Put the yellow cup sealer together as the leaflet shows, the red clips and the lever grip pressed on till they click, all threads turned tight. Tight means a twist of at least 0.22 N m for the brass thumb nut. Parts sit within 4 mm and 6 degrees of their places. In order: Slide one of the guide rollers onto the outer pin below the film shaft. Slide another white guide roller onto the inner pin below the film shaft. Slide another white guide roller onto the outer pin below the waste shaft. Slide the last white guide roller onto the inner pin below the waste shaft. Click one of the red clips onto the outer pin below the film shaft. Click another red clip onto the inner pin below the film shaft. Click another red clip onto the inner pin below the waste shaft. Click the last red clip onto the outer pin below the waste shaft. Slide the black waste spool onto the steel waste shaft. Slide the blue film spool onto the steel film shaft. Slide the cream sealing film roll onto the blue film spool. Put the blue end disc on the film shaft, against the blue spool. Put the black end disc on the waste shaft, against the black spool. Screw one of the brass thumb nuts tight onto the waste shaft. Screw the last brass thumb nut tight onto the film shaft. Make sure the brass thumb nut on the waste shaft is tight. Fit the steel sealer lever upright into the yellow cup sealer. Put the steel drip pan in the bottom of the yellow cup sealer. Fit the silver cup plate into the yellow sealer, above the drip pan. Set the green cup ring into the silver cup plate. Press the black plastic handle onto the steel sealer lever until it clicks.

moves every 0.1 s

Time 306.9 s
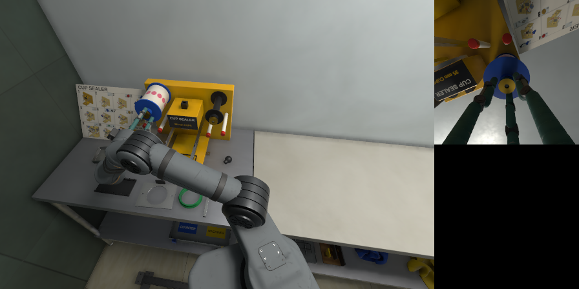C547 R426636412514500599407534513039e457595326 E485547

R500500500499500497500
R500501500500500503500
R500501500503500521500
R500500500505500539500
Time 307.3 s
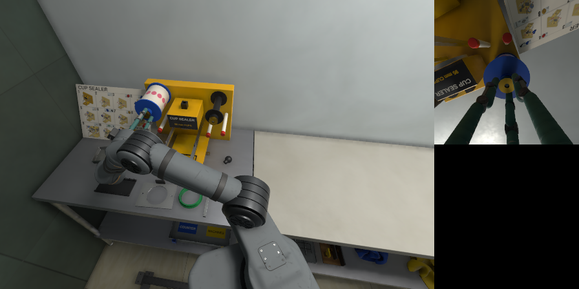C547 R426635412514500599404525513035e457596327 E485547

R500500500506500548500
R500500500507500548500
R500500500505500537500
R501500500503500526500
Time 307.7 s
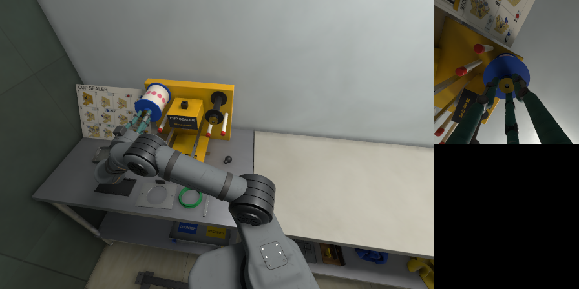C547 R426635412514500599409461513035e460599327 E485547

R501500500503500521500
R501500500503500521500
R501500500503500522500
R501500500503500522500
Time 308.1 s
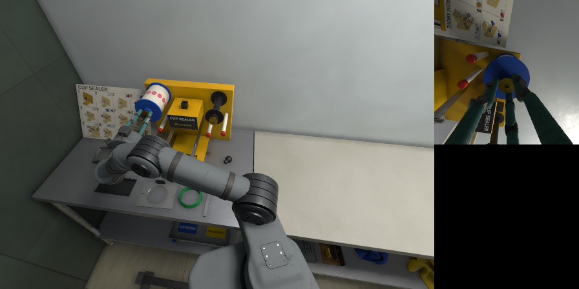C547 R426635412514500599424436510035e462600327 E485547

R501501499503501522500
R501501499503501523500
R501501499503500524500
R502501500503500523500
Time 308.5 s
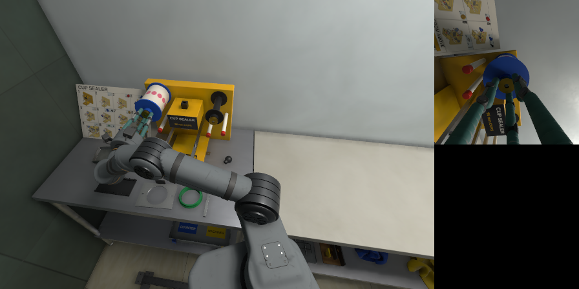C547 R426635412514500599445417507036e463602327 E485547

R502502500502500516500
R501502500
hold
hold
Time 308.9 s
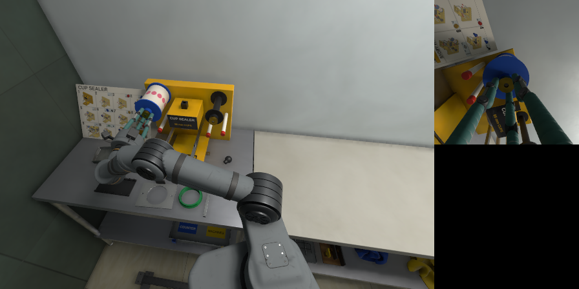C547 R426635412514499599457410505035e463603327 E485547

R500502500499500499510
R500502500498500494500
R500502500496500477500
R499500500494500460500
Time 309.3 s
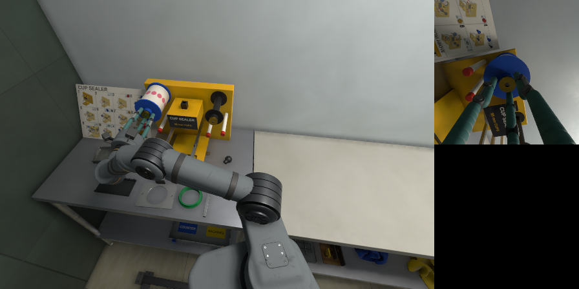C547 R426636412514500599444418508045e463602327 E485547

R499499500493500453500
R499499500494500455479
R500500500496500470500
R500500500498500487500
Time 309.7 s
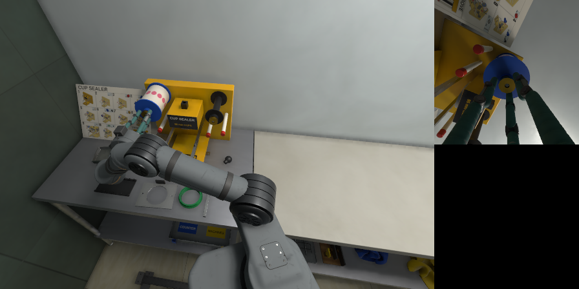C547 R426635412514500599407465513039e460599327 E485547

hold
hold
R501502500500500503500
R501502500501500507500
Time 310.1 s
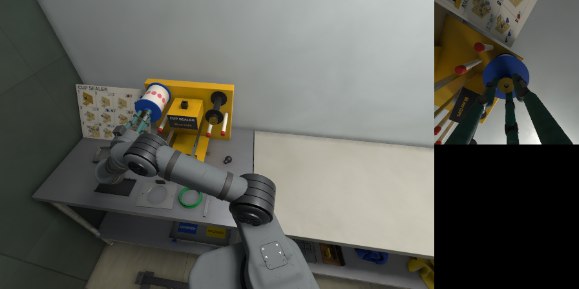C547 R426635412513500599406468513035e460598327 E485547

R501502500501501513500
R501502500502501520500
R500502500503500525500
R500502500503500526500
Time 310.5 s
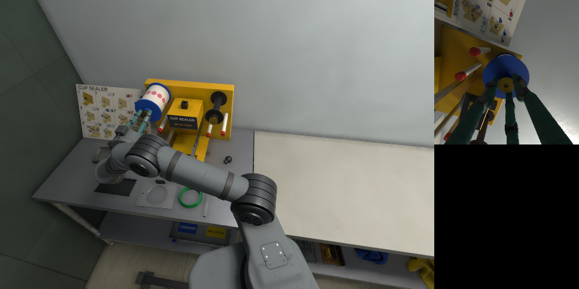C547 R426635413514500599414451512036e461599327 E485547

R500502500503500526500
R500501500503500523500
R500500500503500521500
R501500500503500522500
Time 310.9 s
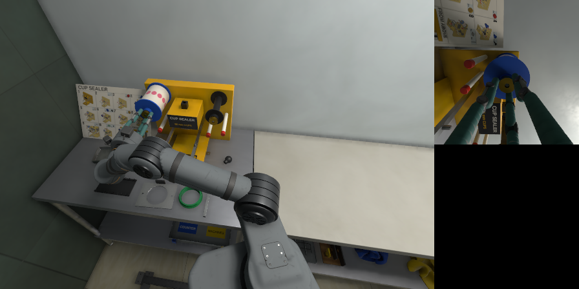C547 R426635412514500599435425510036e462601327 E485547

R501500500503500522500
R501501500503500520500
R502501499502501515500
hold
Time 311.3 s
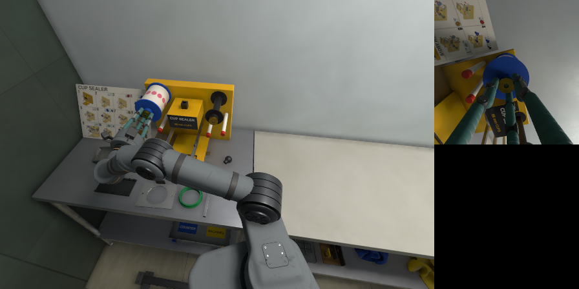C547 R426635412514500599455411506035e463603327 E485547

R501502500500500503500
hold
hold
R501502500500500499510
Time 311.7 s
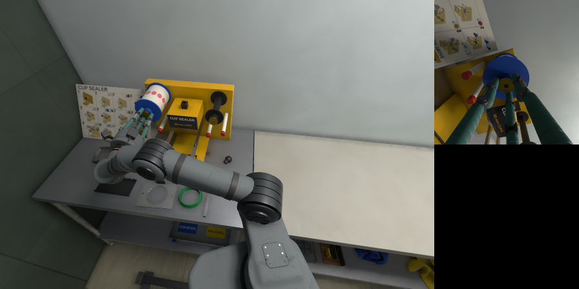C547 R426635412514500599457410506035e463603327 E485547

R501502500499500494500
R501502500496500477500
R499501500494500460500
R498500500493500452500
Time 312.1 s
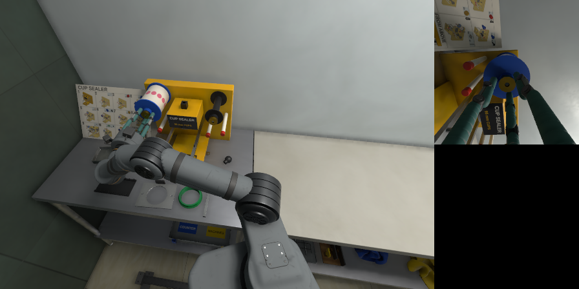C547 R426636412514500599431429510045e462601327 E485547

R499499500494500454479
R500499500496500470500
R501500500498500487500
hold
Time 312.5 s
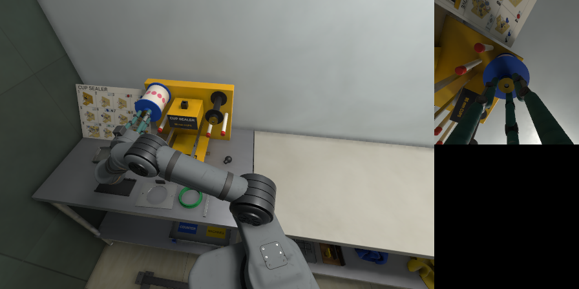C547 R426635412513500599406468513036e460599327 E485547

hold
R501502499500501503500
R501502499501501507500
R501502499501500513500
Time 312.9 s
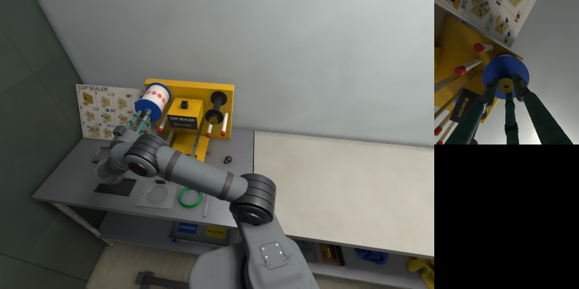C547 R426635412514500599407466513035e460599327 E485547

R501502500502500520500
R501502500503501524500
R501502500503501526500
R501502500503500527500
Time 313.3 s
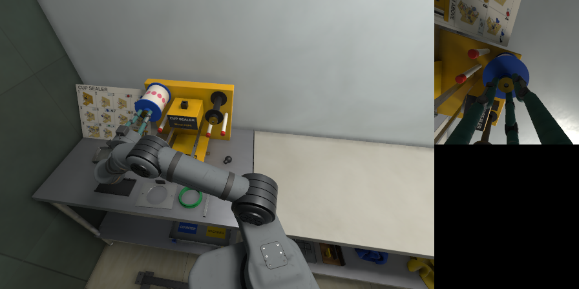C547 R426635413514500599417446512036e461600327 E485547

R500502500504500528500
R500501500503500524500
R500500500503500522500
R501500500503500524500
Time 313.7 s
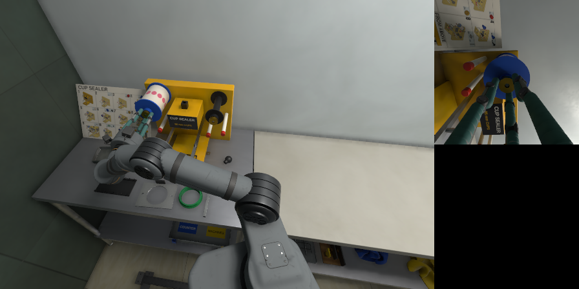C547 R426635412514500599440420509036e463602327 E485547

R501500499503500521500
R501501499502500513500e501500499
R502502499501500508500
hold
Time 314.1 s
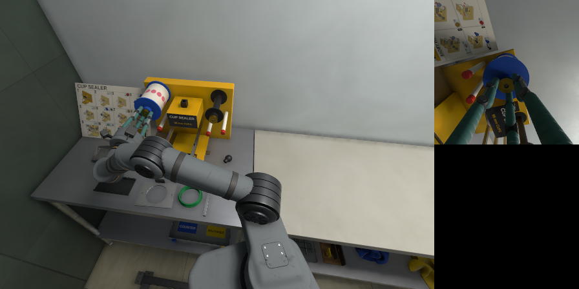C547 R426633413513500599454411506035e463600327 E485547

hold
R501502499500501503513
hold
hold
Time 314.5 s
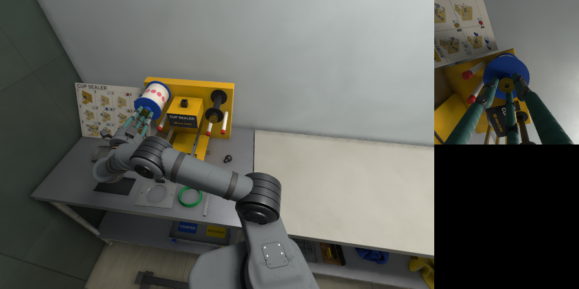C547 R426633412514500599456410506041e463601326 E485547

hold
R500499498
R498498487
R496495475
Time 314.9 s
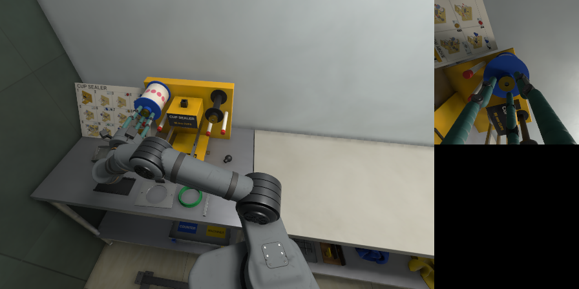C547 R426633410514500599457410506048e463600325 E485547

R495486468
R496478469
R497479476
R498484483
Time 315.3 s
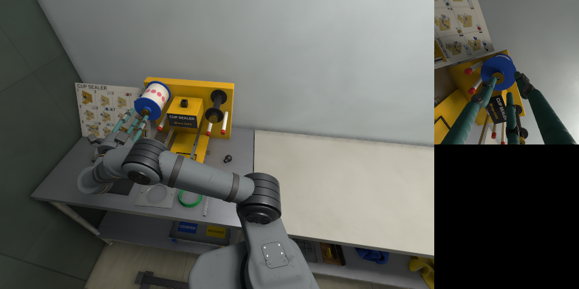C547 R424626397514500599457410506048e463594318 E485547

R499491491
hold
hold
hold
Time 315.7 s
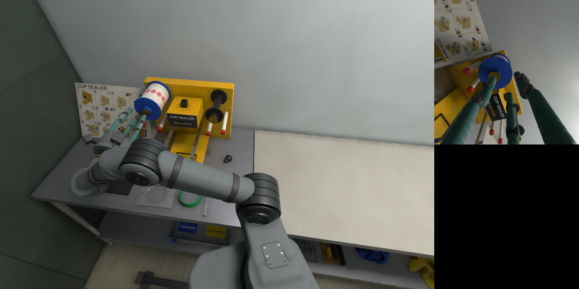C547 R424623395514500599457410506048e463592316 E485547

hold
hold
R501501500500500498500
R505502501499500493500
R511504502498500486500
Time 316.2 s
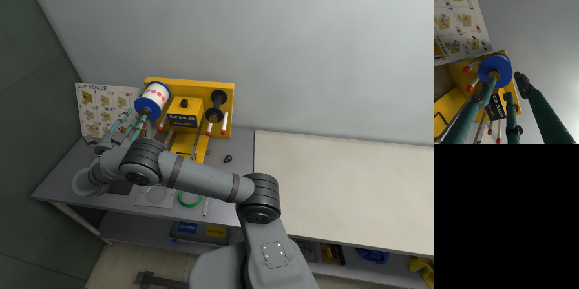C547 R425624395514500599453412507048e463592316 E485547

R518505502497500479500
R524507502496500471500e514493502
R530508502495500465500e517496503
R536509502495501460500e518494503
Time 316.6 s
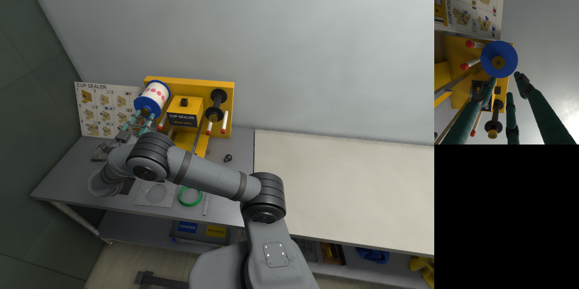C547 R435626396513500599421439510048e469588317 E485547

R542509501494501456500e520490502
R545511500493501451500e522491502
R548509499493501449500e524491501
R551507497493502448500e523489500
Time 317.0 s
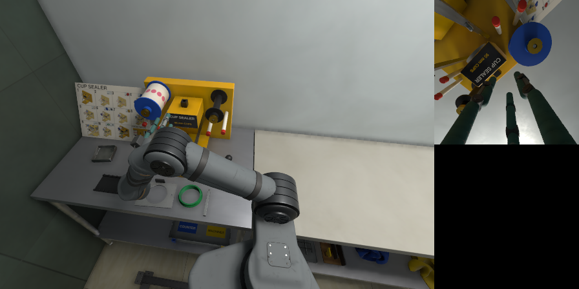C547 R454631396513499599401508513048e479585318 E485547

R552507496492502448500e523491499
R551506495492502449500e521489499
R550505493493501451500e521489497
R547503492493501454500e520492496
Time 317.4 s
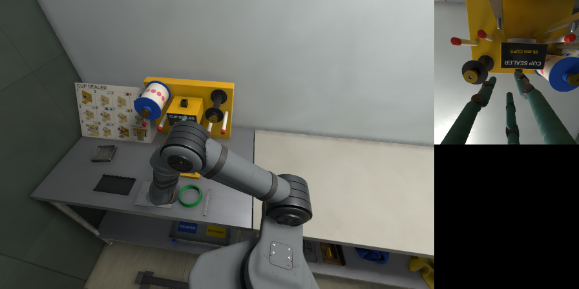C547 R476633394512499599435576509048e489580317 E485547

R543501492494502459500e518491496
R537501493495502465500e516494496
R530501494496501471500e512494497
R524500495496501478500e507496498
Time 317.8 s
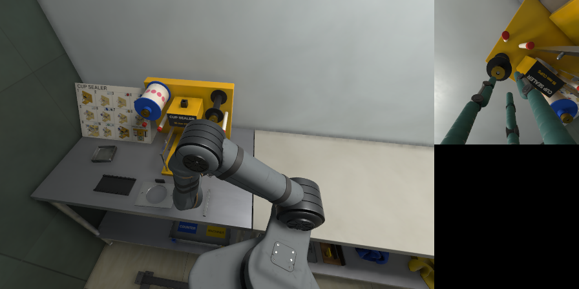C547 R493634390513500599485599502048e496577315 E485547

R515500497497501485500e507498498
R508500499499501493500e502499500
R503500500500501498500e498501501
R499500500
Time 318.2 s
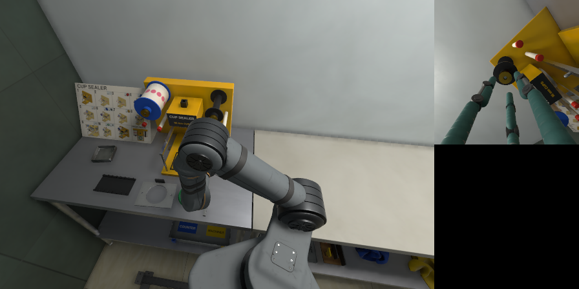C547 R497634390513500599499600500048e497576315 E485547

hold
hold
R502500507
R502500513
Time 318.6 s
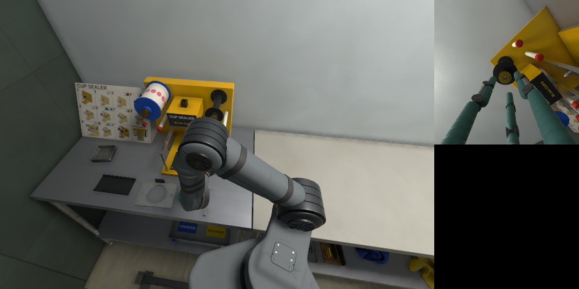C547 R497634391514500599499600500048e498576316 E485547

R502501513
R501500508
R500500503
R500500501
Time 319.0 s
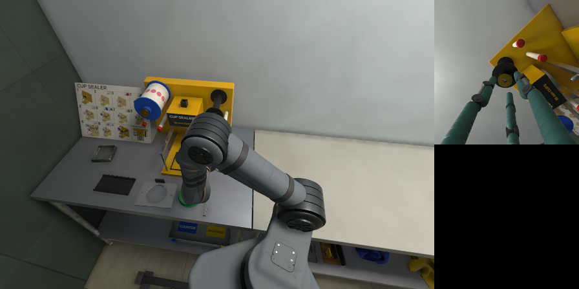C547 R498634394514500599499600500048e499576318 E485547

hold
hold
R502498509
R503497517
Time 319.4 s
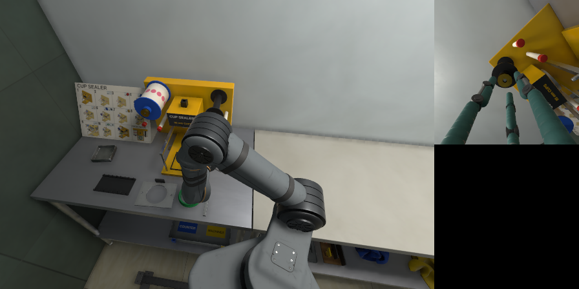C547 R498633396514500599499600500048e500576320 E485547

R504498518
R502499513
R501499506500500500500
hold
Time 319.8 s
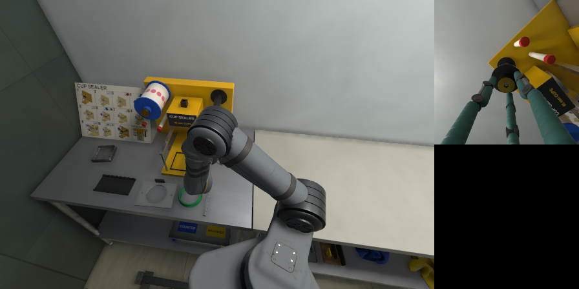C547 R499633402514500599499600500048e502576324 E485547

R500500500
R500500500500500500476
hold
hold
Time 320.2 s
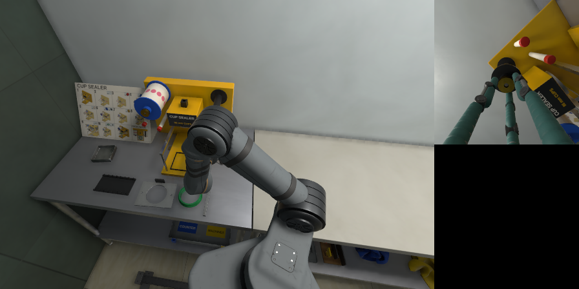C547 R499633402514500599499600500037e502576324 E485547

hold
hold
hold
hold
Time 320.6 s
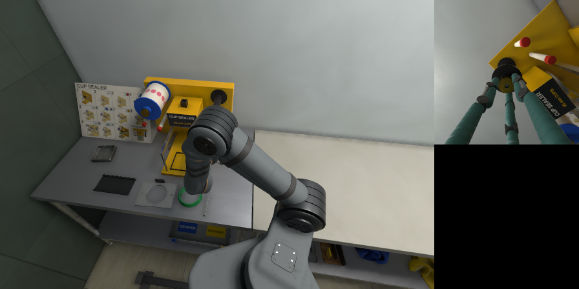C547 R499633402515500599499600500035e502576324 E485547

hold
R499501500500500502500
R499501500501500508500
R499501500502500517500
R499501500503500523500
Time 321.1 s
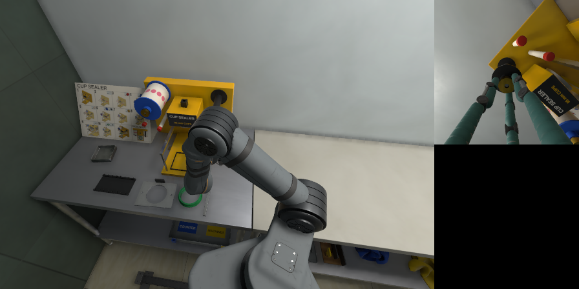C547 R499633402514500599488599501036e502576324 E485547

R499500500503500525500
R499500500503500525500
R500500500503500522500
R500501500503500521500
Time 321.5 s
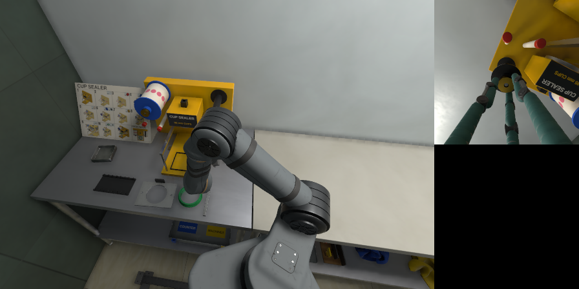C547 R499633402514500599459591506036e504576323 E485547

R500501500503500524500
R500502500503500524500
R499502500503500521500
R499501500503500521500
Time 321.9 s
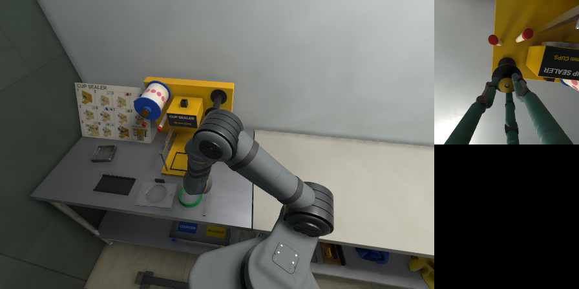C547 R499633402515500599432573510036e505577323 E485547

R499501500502500520500
R499500500501499513500
hold
hold
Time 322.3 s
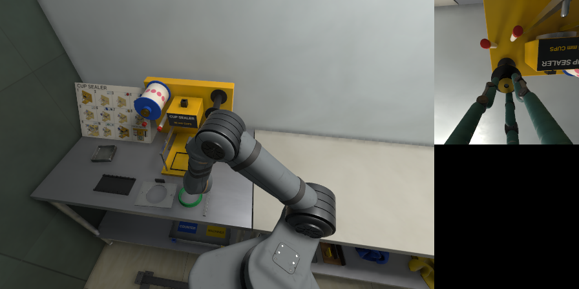C547 R499633402514501599422562511035e506577322 E485547

R500500500502500510500
R500500500503500519500e506502497
R500500500503500524500
R500500500503500524500
